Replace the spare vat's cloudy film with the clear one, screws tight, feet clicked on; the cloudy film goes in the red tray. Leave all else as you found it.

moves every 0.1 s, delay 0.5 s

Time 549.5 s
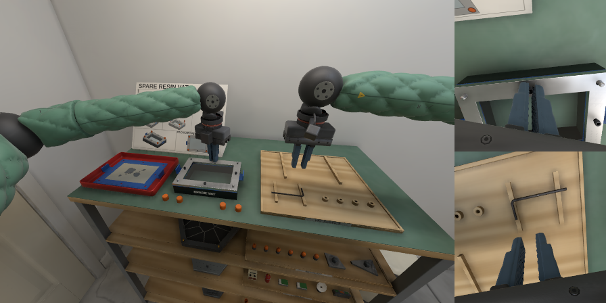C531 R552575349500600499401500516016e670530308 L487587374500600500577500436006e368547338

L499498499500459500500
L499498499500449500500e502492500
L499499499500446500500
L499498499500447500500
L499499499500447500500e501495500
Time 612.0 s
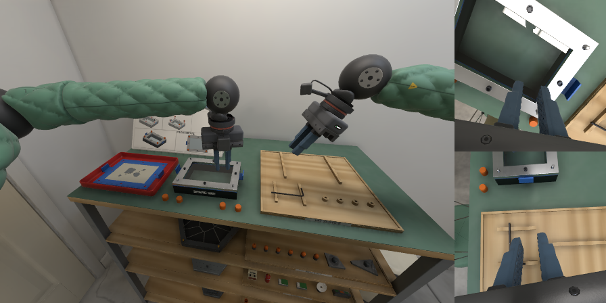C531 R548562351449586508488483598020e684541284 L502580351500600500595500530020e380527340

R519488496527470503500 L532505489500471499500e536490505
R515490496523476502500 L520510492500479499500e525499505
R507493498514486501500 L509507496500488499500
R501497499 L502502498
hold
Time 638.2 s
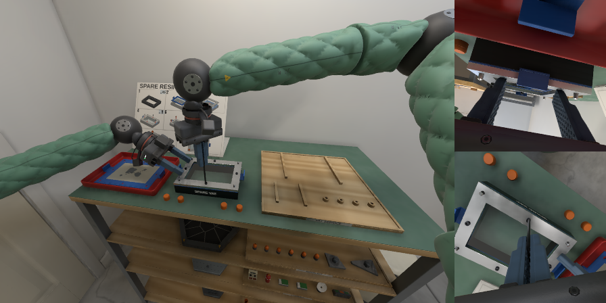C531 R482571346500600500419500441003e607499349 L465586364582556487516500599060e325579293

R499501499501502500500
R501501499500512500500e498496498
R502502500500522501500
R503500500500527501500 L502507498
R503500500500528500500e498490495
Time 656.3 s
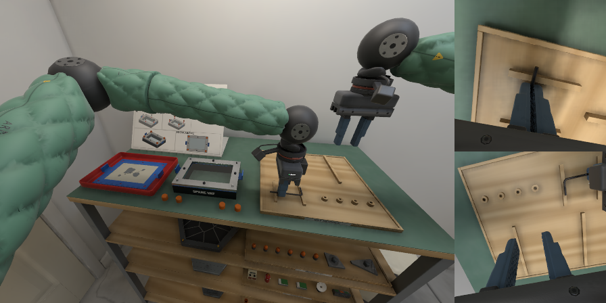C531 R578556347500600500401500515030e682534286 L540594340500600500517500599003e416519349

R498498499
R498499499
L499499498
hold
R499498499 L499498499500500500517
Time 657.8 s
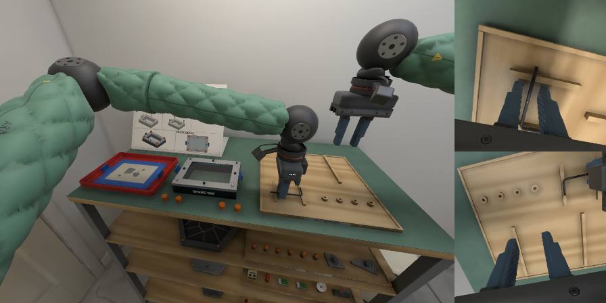C531 R578556347500600500401500515030e682534286 L540593340500600500517500599020e415518349

R452514487e482478527 L435494496500465500500e442490475
R445517486e476475534 L435499497500465500500e442495473
R444518485500500500500e471475539 L437499497500466500500e443496469
R443518484e466474542 L437499496499466500500e444497466
R443518484e461474544 L437498496499466501500e445499463
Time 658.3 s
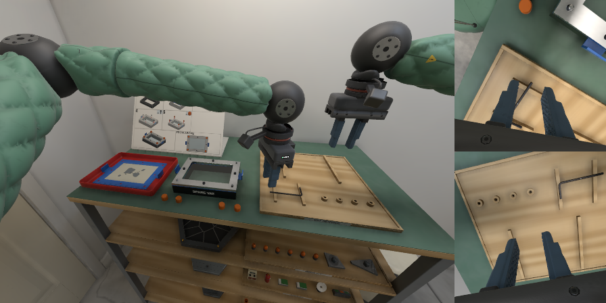C531 R570559345500600500401500515030e679531291 L522581339500600500472500596030e396507340

R442518484e455474546 L437498496500466501500e447502461
R443518484e451477546 L444500496500470500500e454506463
R443518484e447479545 L452502497500474500500e461507467
R450517487e449485540 L466506498500480501500e474508478
R458516489e454490534 L477508498500486501500e484508487
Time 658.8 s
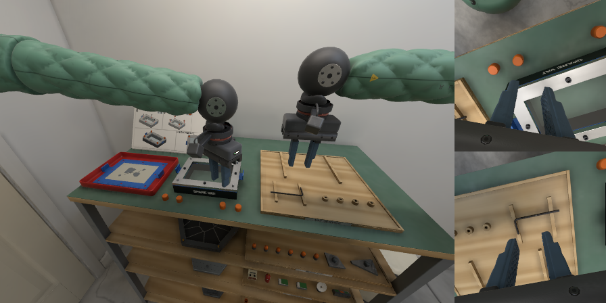C531 R540569337501600500401501515030e662514312 L487580338500600500419500558030e364504320

R470515492e465496526 L489505499500493501500
R481515494e476501519 L497501499
R492508497 L501499499500500500500
hold
hold
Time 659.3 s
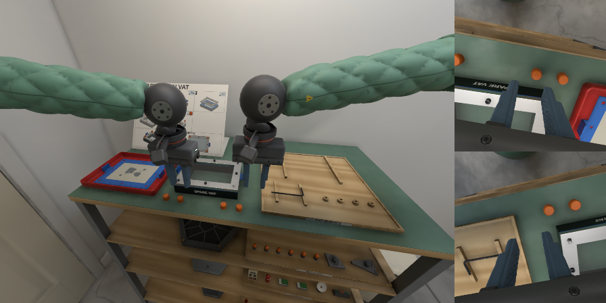C531 R513579331501600500401501515030e636503333 L466583337500600500402500518030e346506304

hold
R500499499
hold
R501499499 L501499499
R502499499 L502499499
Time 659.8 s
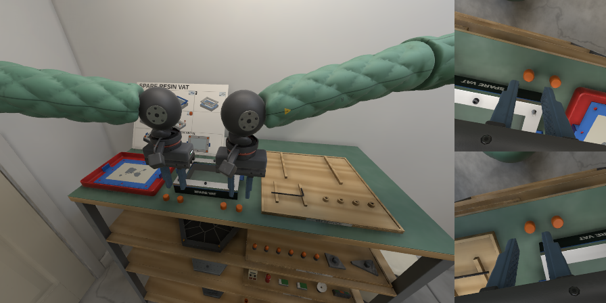C531 R508584329500600500401500515030e630502337 L464584337500600500401500516030e345507304

hold
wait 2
R499503499 L500503499
R499509499 L500509499
R500521499 L500520500
R500529499e494515512 L500528500
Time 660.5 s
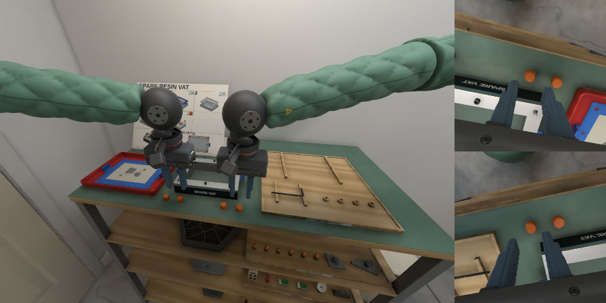C531 R508584329500600500401500515030e630503337 L465584337500600500401500516030e345507304

R500527499 L500527499
R500518499 L500518499
R501508499 L500508498
hold
hold
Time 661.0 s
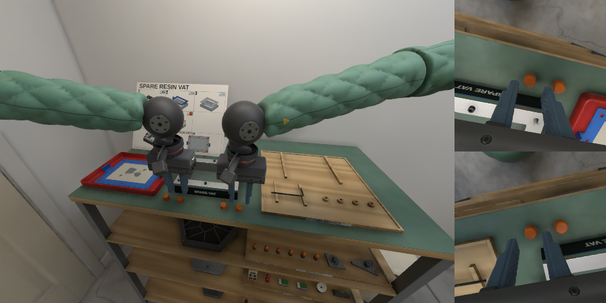C531 R508592329500600500401500515030e629507341 L465592337500600500401500516030e346511307

R500498499500500500470 L500499499500500500470
L500499500
hold
hold
hold
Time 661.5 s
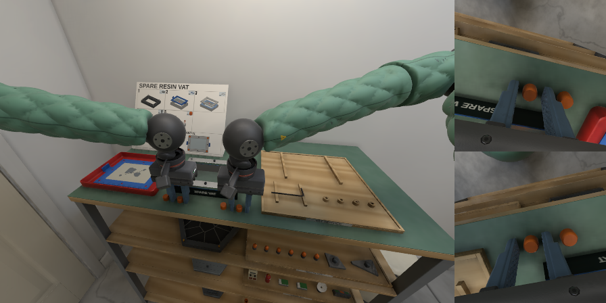C531 R508598329500600500401500515030e628509342 L465597337500600500401500516030e346513309

hold
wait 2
R500477499 L500477499e501489494
R500457503 L501457503
R500461523e507491490 L502460522
R501478546e505503498 L503478545
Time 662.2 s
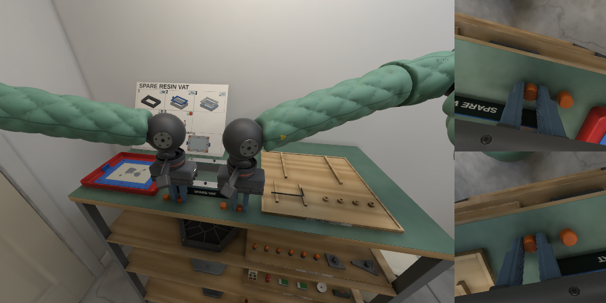C531 R508597329500600500401500515017e628509342 L465598337500600500401500516017e346513309

R502490561e503511504 L502491559
R502498562e499513508 L503498560
R502498556e496511508 L503498553
R501497545e495509508 L502497543
R501496535e494508508 L501497533
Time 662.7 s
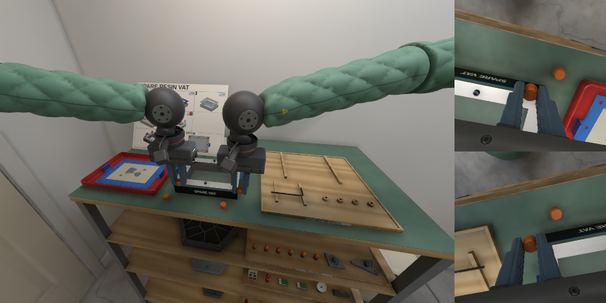C531 R508583340500600500401500515017e631505339 L465583348500600500401500516017e348508308

R500498526e494506508 L501498525
R500499513 L500499513
hold
hold
hold
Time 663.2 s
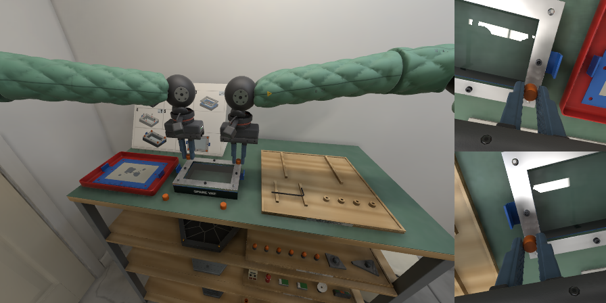C531 R509582368500600499401500515017e631509340 L467582374500600499401500516017e356509316

hold
hold
R499503499 L500503500
R499506498 L500506500
R500506498 L500506499
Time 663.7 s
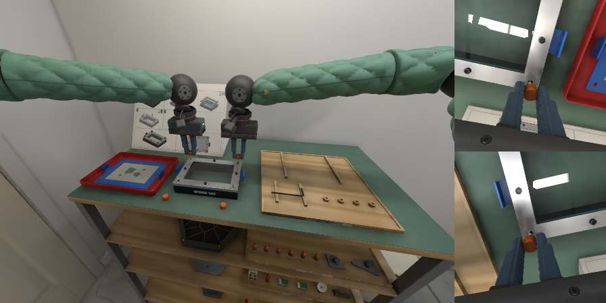C531 R509582371500600500401500515017e630510341 L467582378500600500401500516017e357510317

R500504499 L500504499
R500503499 L500503499
R500503499 L500503499
R500503499 L499503499
R499504499 L500504499
R499504499 L500506500
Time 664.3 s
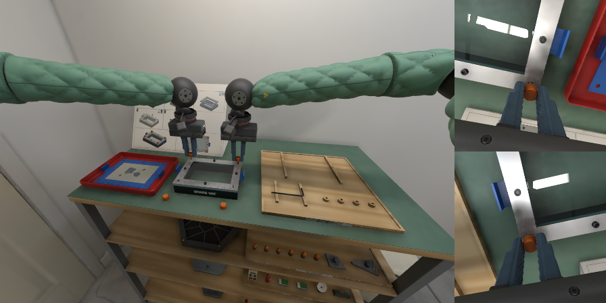C531 R509585371500600500401500515017e630511341 L467585378500600500401500516017e357511318

R500504499 L500505500
R500506499 L499506500
R500508499 L499507500
L499507500
hold
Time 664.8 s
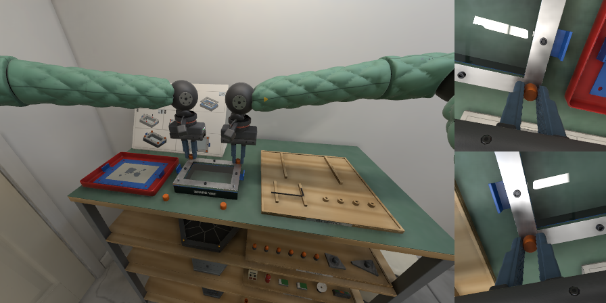C531 R509587371500600500401500515017e630512342 L467587378500600500401500516017e357512319

R500504499 L500504500
R500502499 L500502500
R500500499 L500499500
R500498499 L500498500
hold
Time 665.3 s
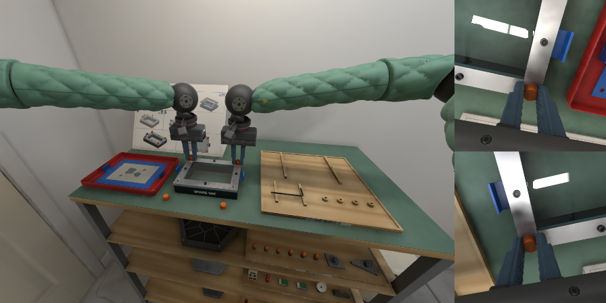C531 R509588372500600500401500515017e630513343 L467588379500600500401500516017e357513320

L500497499
hold
hold
hold
hold
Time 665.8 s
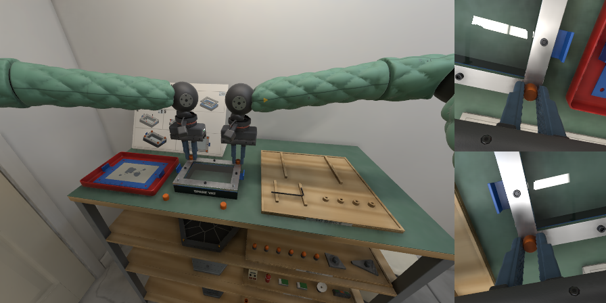C531 R509587371500600500401500515017e630513342 L467587378500600500401500516017e357513319

R500497498
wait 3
L499499499
R499499499500501500513 L499499499500499500513
Le504500503
R499498499500500500500
Re497500502
R500498499 L500498499
R500490499 L500491499
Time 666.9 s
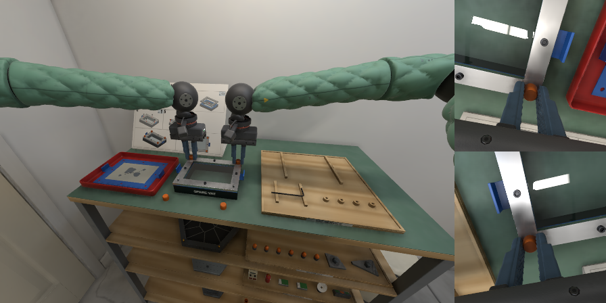C531 R509587371500600500401500516017e630513342 L467587378500600500401500516017e357513318

R498482495 L499483495
R493481476 L492482477
R486485455e491487500 L485485456e479495479
R481491441e486485502 L480491443e473497472
R480496438e482487504 L480496439e472501471
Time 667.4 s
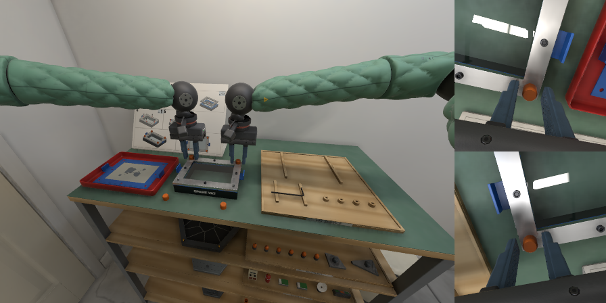C531 R509586371500600500401500516030e630511341 L467586378500600500401500515030e357511318

R483502444e481490506 L482501445e475505474
R485504452e480491507 L485504454e479506478
R489507464e483496508 L489507465
R494509475e487501508 L493509475
R498506488 L497506488
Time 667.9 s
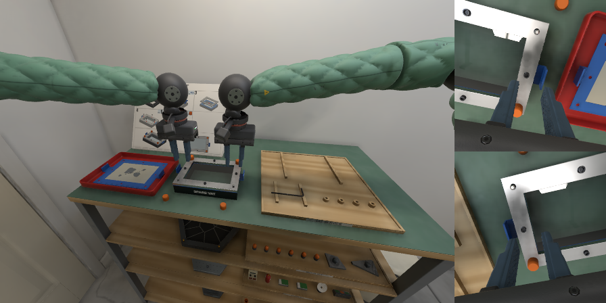C531 R503580351500600501401500516030e626503341 L460580359500600501401500515030e345508305

hold
R501499499
hold
hold
hold
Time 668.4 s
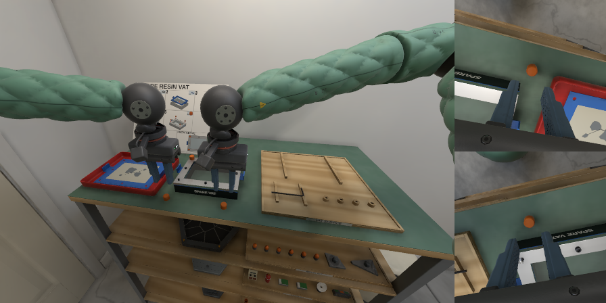C531 R497583331500600501401500516030e618499343 L454584339500600500401500515030e337510296

R501499500
R501500500 L501499499
hold
hold
hold
R501515499 L501515499
